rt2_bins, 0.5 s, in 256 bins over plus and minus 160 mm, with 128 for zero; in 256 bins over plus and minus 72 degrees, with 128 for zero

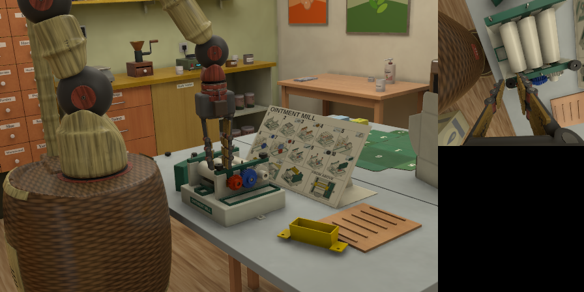R 326 -94 872, 0 -1 -100, 99 -15 0, 29. Base. Camera -219 -1152 1254, 44 85 -28, 88 -47 -6

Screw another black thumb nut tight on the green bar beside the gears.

0 128 128 128 128 128 232 198 128 128 128
